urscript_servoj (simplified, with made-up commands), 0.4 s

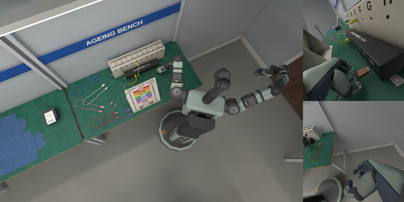R joints 140 49 -14 64 -35 -80 7, 447 -432 1146, -53 60 -60, 82 18 -54, 10, tips 14 23 91, 14 55 91, 6 37 62, -8 34 56. L joints 94 8 7 77 49 -17 121, 463 405 833, 30 24 -92, 70 -71 5, 0, tips 15 -30 91, 17 -44 92, 5 -38 53, -9 -36 48. Torso joints 827. Base. Camera -414 322 2523, 30 4 -95, 22 -97 2
right: servoj([2.4485, 0.8509, -0.2452, 1.1110, -0.6185, -1.3983, 0.1213])
right: rq_move(223)
right: set_thumb([0.014, 0.023, 0.091])
right: set_index([0.014, 0.055, 0.091])
right: set_middle([0.006, 0.037, 0.062])
right: set_ring([-0.008, 0.034, 0.056])
left: servoj([1.6374, 0.1356, 0.1147, 1.3413, 0.8611, -0.2946, 2.1033])
left: rq_move(255)
left: set_thumb([0.015, -0.030, 0.091])
left: set_index([0.017, -0.044, 0.092])
left: set_middle([0.005, -0.038, 0.053])
left: set_ring([-0.009, -0.036, 0.048])
set_torso([0.827])
set_base([0.000, 0.000, 0.0000])

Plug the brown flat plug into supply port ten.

right: servoj([2.4479, 0.8512, -0.2446, 1.1101, -0.6183, -1.3988, 0.1210])
right: set_thumb([0.014, 0.022, 0.091])
right: set_middle([0.006, 0.036, 0.062])
left: servoj([1.6319, 0.1495, 0.1023, 1.2934, 0.8407, -0.3193, 2.0666])
left: rq_move(254)
left: set_thumb([0.016, -0.034, 0.088])
left: set_index([0.017, -0.040, 0.089])
left: set_ring([-0.009, -0.035, 0.048])
set_base([0.000, 0.000, -0.0002])
